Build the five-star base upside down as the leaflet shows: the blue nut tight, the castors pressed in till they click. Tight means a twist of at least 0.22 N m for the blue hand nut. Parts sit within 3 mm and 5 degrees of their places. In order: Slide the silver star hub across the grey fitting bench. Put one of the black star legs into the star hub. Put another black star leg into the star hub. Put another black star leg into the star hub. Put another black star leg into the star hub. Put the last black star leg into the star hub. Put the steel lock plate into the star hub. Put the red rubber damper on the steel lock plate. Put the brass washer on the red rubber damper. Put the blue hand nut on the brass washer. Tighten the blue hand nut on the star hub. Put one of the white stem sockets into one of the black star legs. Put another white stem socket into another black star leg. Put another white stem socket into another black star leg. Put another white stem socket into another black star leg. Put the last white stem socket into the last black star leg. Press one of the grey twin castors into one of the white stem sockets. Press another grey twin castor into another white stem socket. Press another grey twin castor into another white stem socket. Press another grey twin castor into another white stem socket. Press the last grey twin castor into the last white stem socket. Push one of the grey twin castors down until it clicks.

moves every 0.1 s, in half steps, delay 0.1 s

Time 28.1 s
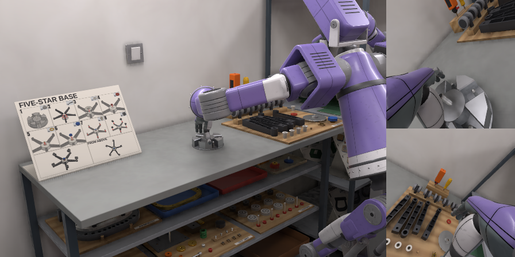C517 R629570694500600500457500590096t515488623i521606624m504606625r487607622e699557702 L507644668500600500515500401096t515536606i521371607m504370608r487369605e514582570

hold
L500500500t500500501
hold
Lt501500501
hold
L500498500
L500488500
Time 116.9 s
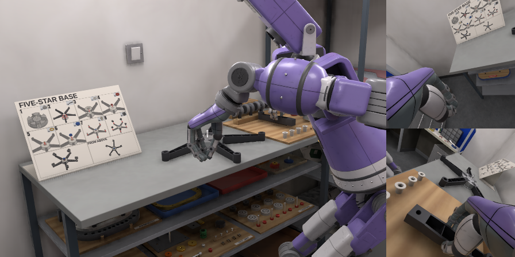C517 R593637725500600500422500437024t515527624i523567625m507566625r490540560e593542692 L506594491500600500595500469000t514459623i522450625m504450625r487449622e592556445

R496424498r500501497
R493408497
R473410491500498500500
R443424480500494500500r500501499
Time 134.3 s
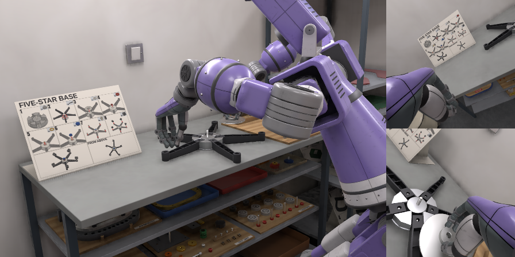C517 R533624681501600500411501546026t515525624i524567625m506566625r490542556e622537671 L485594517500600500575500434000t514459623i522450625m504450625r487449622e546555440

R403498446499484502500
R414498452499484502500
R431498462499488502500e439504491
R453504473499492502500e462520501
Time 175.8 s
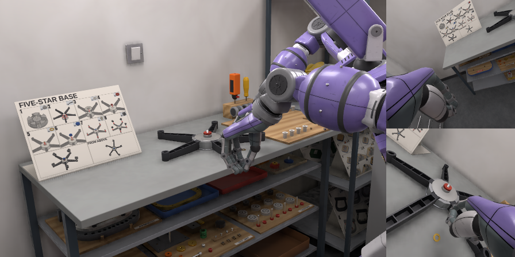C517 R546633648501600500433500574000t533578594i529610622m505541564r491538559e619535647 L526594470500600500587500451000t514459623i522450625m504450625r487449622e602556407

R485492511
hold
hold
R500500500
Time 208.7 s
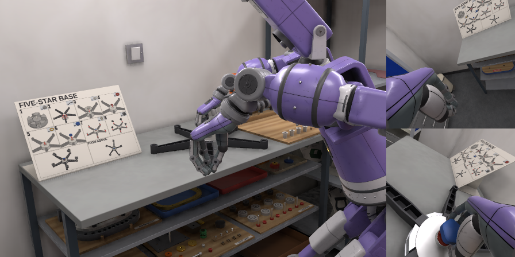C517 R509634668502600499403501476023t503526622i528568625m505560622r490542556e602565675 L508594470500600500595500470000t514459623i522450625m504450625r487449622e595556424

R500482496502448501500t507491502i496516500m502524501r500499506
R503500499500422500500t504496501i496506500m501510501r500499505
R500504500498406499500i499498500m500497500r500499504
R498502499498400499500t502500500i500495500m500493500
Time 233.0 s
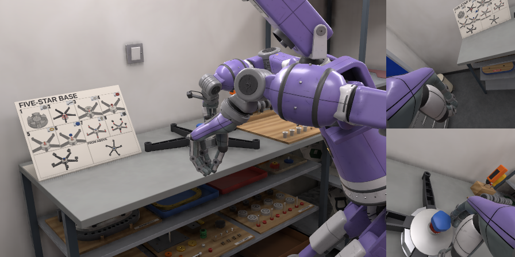C517 R509630668500600500492500600056t515512624i523584625m506581626r490540566e575564674 L508594470500600500595500470000t514459623i522450625m504450625r487449622e595555424

R497500497501388503500i501496500
R498500499501390503500i501496500e611544495
R498498499501400503500i501496500
R497498497499420502500i502496500
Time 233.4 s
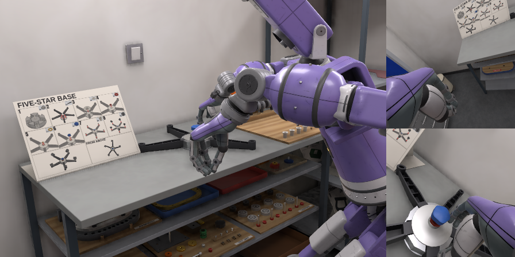C517 R509630668500600500424500565054t515512624i522582625m506581626r490540566e598572675 L508594470500600500595500470000t514459623i522450625m504450625r487449622e595555424

R499500497500450500500
hold
R499500497499494502500i502499500
Ri502500500
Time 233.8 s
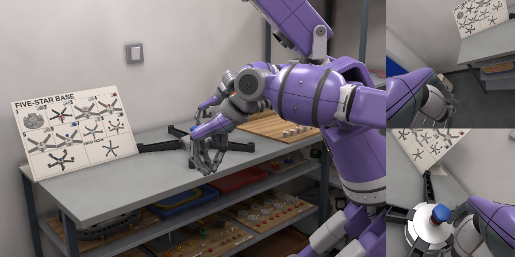C517 R509629668499600500408500540053t515512624i523579625m506581626r490540566e605575674 L508594470500600500595500470000t514459623i522450625m504450625r487449622e595556424

R499500497500500500500
Ri502501500
Rt500502500i501498500m500498500
R500498496498508499500t500505500i500495500m500495500
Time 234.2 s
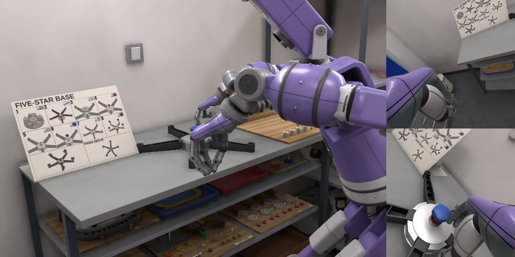C517 R509629668499600500408499540053t515512624i524579625m506581626r490540566e606575674 L508594470500600500595500470000t514459623i522450625m504450625r487449622e595556424

R499498493498520499500t500505500m500495500
R499498493501520498500t500505500i500495500m500495500
R500500496t500504500i500495500m500495500
Rt500504500i500495500m500495500
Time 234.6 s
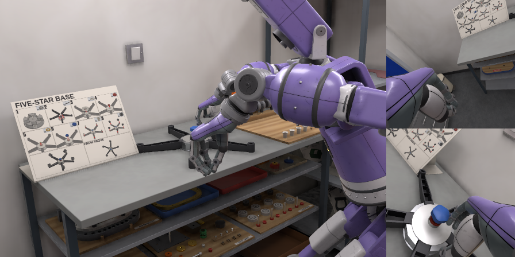C517 R508629667499600500413499549042t515518624i523575626m506575626r490540566e604574675 L508594470500600500595500470000t514459623i522450625m504450625r487449622e595556424

R501500498500502500500t500504500i500494500m500494500
R501502498498522499500t500504500i500494500m500494500
R501502498498548499500t500504500i501494500m500494500
R500502500499576497500t500504500i500494500m500494500
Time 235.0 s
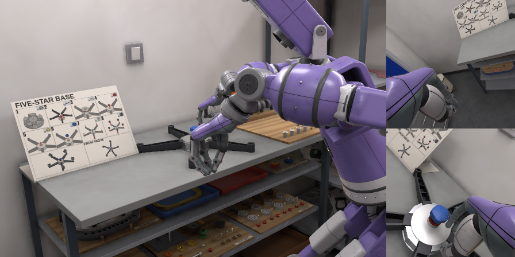C517 R509629666499600499419500558031t515522624i523568626m506568626r490540566e602574675 L508594470500600500595500470000t514459623i522450625m504450625r487449622e595556424

R499500502501594498500t500505500i500494500m500494500
R499500502501602498500t500505500i500494500m500494500
R499498502501604498500t500505500i500494500m500494500
R500500500501608498500t500505500i500494500m500494500
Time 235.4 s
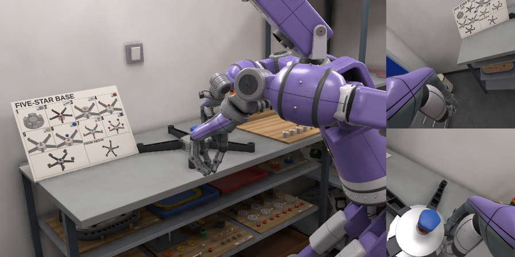C517 R509629667499600499472501596018t515528625i524561626m506560626r490540566e587568675 L508594470500600500595500470000t514459623i522450625m504450625r487449622e595556424

R500500500501606498500t500505500i500493500m500494500
R500500500501610498500t500505500i500493500m500494500
R500498500499606497500t500505500i500494500m500495500
R500500500499604497500t499505500i500496499
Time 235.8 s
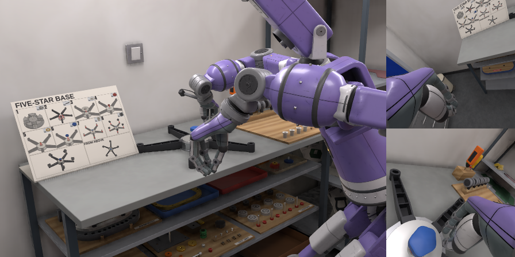C517 R509629667499600500547501588004t516534625i524553626m506553626r490540566e567565671 L508594470500600500595500470000t514459623i522450625m504450625r487449622e595556424

R500506500499606497500t499506500m500498499
R498512499499604497500t500506500
R498514499500606500500t500506500
R500514500500606500500t501508498i500500499m500497499r500500499
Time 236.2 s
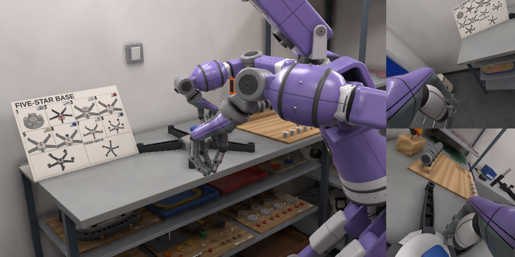C517 R508631667500600499595501531000t515539625i523548625m506550625r490540566e556566667 L508594470500600500595500470000t514459623i522450625m504450625r487449622e595556424

R502508501500604500500t501504498i500501500m500499499r500500498
R500504500498606499500
R499500502498606499500
R501500503500606500500t501506498i500501500m500499500r500500499
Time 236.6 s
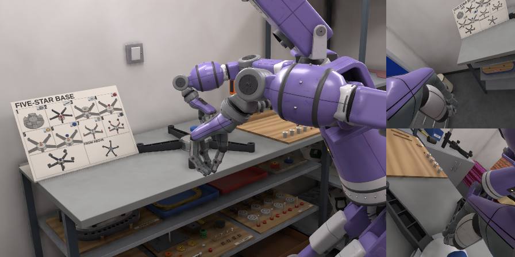C517 R509632666500600500590500457000t514539625i523547625m506550624r490540564e554570666 L508594470500600500595500470000t514459623i522450625m504450625r487449622e595556424

R502504501500606500500r500501498
R502510501500604500500
R500514500497606501500r500501498
R500514500497606501500
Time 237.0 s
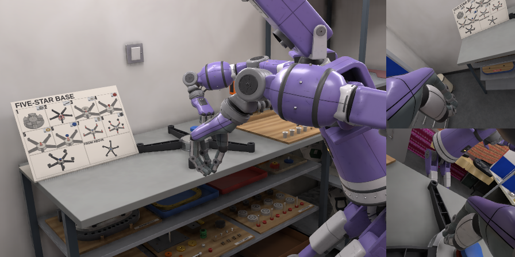C517 R508634667500600500536500407000t514539624i523547625m506550625r490541562e562572670 L508594470500600500595500470000t514459623i522450625m504450625r487449622e595556424

R502514501499606502500r500500499
R502514501500606500500
R502516501500606500500
R503518503500606500500r500500499
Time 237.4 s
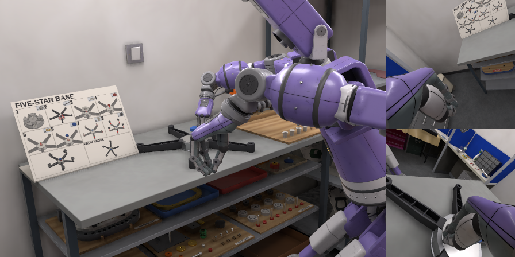C517 R508635666500600500461500408000t514539624i523547625m506550625r490541561e581571675 L508594469500600500595500470000t514459623i522450625m504450625r487449622e595556424

R504520506501606498500
R503522508499606497500
R504522506497598497500
R504520506497572497500t501505498m500499499
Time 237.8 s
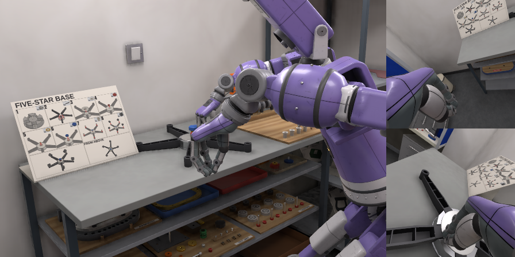C517 R508636666498600501409499460000t514539624i523547625m507550625r490542561e599567675 L508595469500600500595500470000t514459623i522450625m504450625r487449622e595556424

R497508501497534501500
hold
Ri501502500
hold
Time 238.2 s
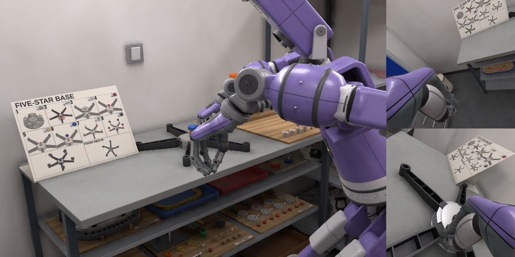C517 R509638667499600499402499482000t514539624i523547625m507548624r490541560e603565675 L508594470500600500595500470000t514459623i522450625m504450625r487449622e595556424

hold
Rt500503499i501506501m500503501r500500501
Rt500491501i503516503m500515503r500499503
Rt500478500i503529502m502527502r500499505
Rt500474500i501528501m500528502
Rt501482500i500525498m500523500r500500503
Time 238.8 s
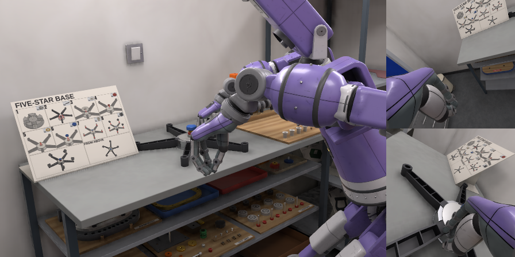C517 R509638667499600499402499482022t514525625i525563628m507563625r490540564e603565675 L508594470500600500595500470000t514459623i522450625m504450625r487449622e595556424

Ri499519495m499522499
R496502498i498515496m499520500
Ri498512497m499518500
Ri499501501
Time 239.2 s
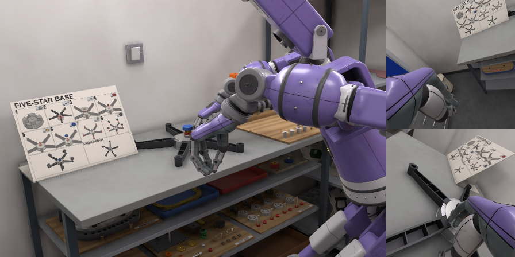C517 R509638667499600499402499482057t515512625i523587623m506582623r490541566e603565675 L508594470500600500595500470000t514459623i522450625m504450625r487449622e595556424

Ri501494503m499510501
Ri501493503m499507502
Ri501494502m499505502
R496494498i500495500m499503501
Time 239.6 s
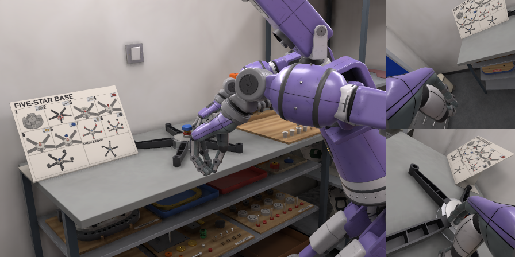C517 R509638667498600499402498482059t515512625i524584625m506588625r490541566e603565675 L508594470500600500595500470000t514459623i522450625m504450625r487449622e595556424

R498478499502498496500i500496500m500501501
R498464499i500499500m500499501
R498460499i500501500m500497500
R498468499501486498500m501494500
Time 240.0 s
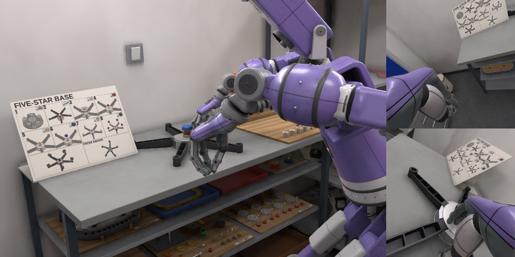C517 R508633667500600500402500482057t515512625i524580626m506588626r490541566e603565675 L508594470500600500595500470000t514459623i522450625m504450625r487449622e595556424

R500482500501460498500m501494500
R500498500501434498500m501495500
R500502500500414500500
R498500499500402500500
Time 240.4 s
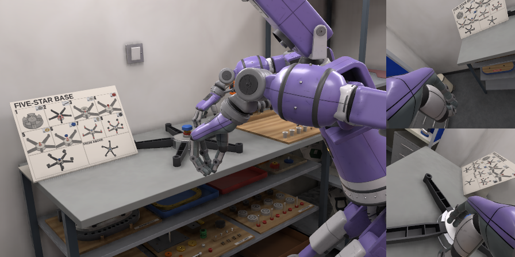C517 R509630667501600501413501451054t515512625i524581626m507582626r490541566e601566675 L508594470500600500595500470000t514459623i522450625m504450625r487449622e595556424

R498498499500396500500
R498500499500400500500
R500502500500414500500
R500502500501438498500
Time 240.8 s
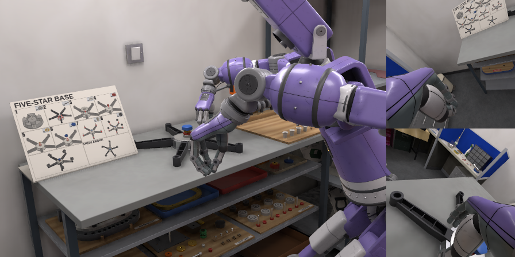C517 R508629667500600500473500404054t515512625i524581626m507581626r490541566e582571675 L508594470500600500595500470000t514459623i522450625m504450625r487449622e595556424

R500500500501468498500
R500500500501488498500
R502502501
hold
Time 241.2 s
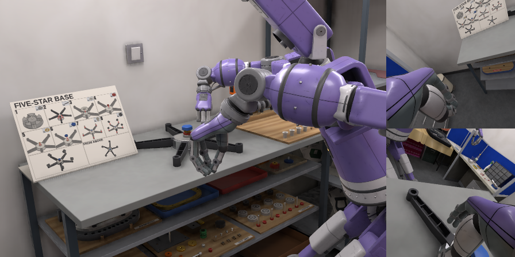C517 R508629667500600500487500401054t515512625i524581626m507581626r490541566e577572674 L508594470500600500595500470000t514459623i522450625m504450625r487449622e595556424

Rt500503500i500496500m500495500
R504502502501502498500t500504500i500495500m500494500
Rt500504500i500495500m500494500
R502502501500502500500t500504500i500495500m500494500
Rt500504500i500495500m500494500
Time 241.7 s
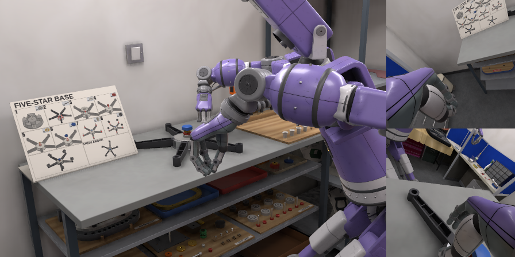C517 R509630667501600500486500401045t515516625i524577626m507576626r490541566e577572674 L508594470500600500595500470000t514459623i522450625m504450625r487449622e595556424

Rt500505500i500495500m500494500
R500500500500510500500t500505500i500495500m500494500
R500500500500536500500t499505500i500494500m500494500
R502500501502564501500t499506500i500494500m500494500
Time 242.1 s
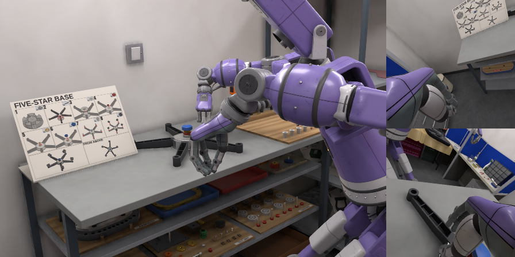C517 R509630667501600500483500401033t516521625i524571626m507568626r490541566e578572674 L508594470500600500595500470000t514459623i522450625m504450625r487449622e595556424

R502500501502586501500t500506500i500494500m500494500
R502500501500602500500t500506500i500494500m500494500
R500500500499606502500t500506500i500494500m500493500
R500500500499608502500t500506499i500494499m500493499
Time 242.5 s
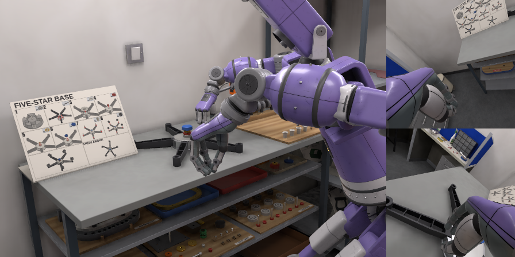C517 R509630667502600501433502426019t515528625i524563626m507560626r490541566e593568676 L508594470500600500595500470000t514459623i522450625m504450625r487449622e595556424

R500498500501598503500t500506499i500494499m500493499
R499496497500560504500t500506500i500495500m500494500
Rt500504500m500497500
Rt500504500i500496500
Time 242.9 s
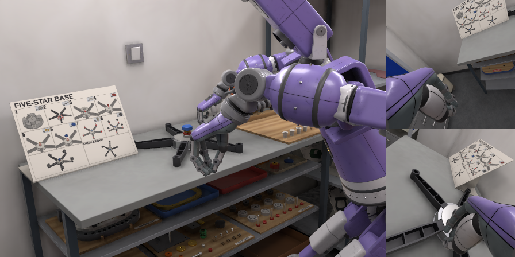C517 R509630667501600501402501481004t515535624i524556625m507552625r490541566e603562675 L508594470500600500595500470000t514459623i522450625m504450625r487449622e595556424

Rt500505500i500495500
Rt500505500
R500498500500498500500t500499500i500504500m500506500
R500500500500484500500t500492500i500512500m500511500
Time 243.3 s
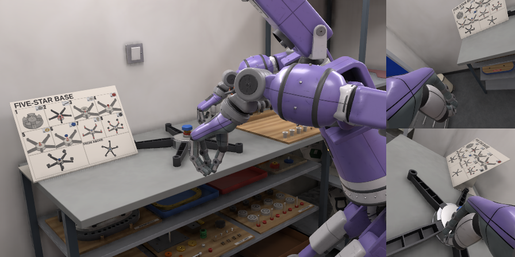C517 R509630667500600501402500482000t515540625i524551626m507551625r490541566e604562675 L508594470500600500595500470000t514459623i522450625m504450625r487449622e595556424

R500500500500470500500t500486500i500516500m500516500
R500500500500466500500t500483500i500516500m500517500
R498500499500470500500t500482500i500517500m500517500
R498500499498482499500t500485500i500515500m500514500
